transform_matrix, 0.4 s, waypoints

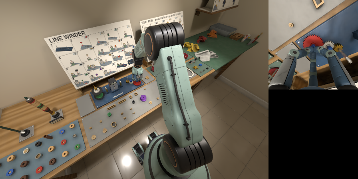R 507 -157 50, 0 0 -100, 88 47 0, 1, tips 0 -9 146, 7 4 147, -8 5 147. Base. Camera 37 171 669, 50 -32 -80, -53 -85 0
matrix: -0.473 0.881 -0.001 0.507 0.881 0.473 -0.004 -0.157 -0.003 -0.002 -1.000 0.050; gripper: 0.001; thumb: 0.000 -0.009 0.146; index: 0.007 0.004 0.147; middle: -0.008 0.005 0.147
base: 0.000 0.000 0.000

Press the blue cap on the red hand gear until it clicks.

matrix: -0.473 0.881 -0.004 0.507 0.881 0.473 0.008 -0.156 0.009 0.001 -1.000 0.048; gripper: 0.000; thumb: 0.000 -0.003 0.145; index: -0.001 0.000 0.144; middle: 0.000 0.000 0.144
